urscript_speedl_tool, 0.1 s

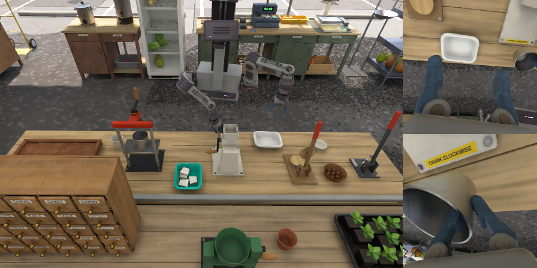R 125 1126 1221, 27 96 -2, -96 27 7, 2. L 458 838 1094, 0 100 0, -98 0 17, 72. Base. Camera 1247, 1 69 73, 100 -1 0

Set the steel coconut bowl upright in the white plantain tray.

speedl(in_tool([0.000, 0.000, 0.000, 0.00, 0.00, 0.00]), a=5) # right
rq_move(255) # right
speedl(in_tool([0.000, 0.000, 0.000, 0.00, 0.00, 0.00]), a=5) # left
rq_move(0) # left
set_base([0.012, 0.288, 0.35])
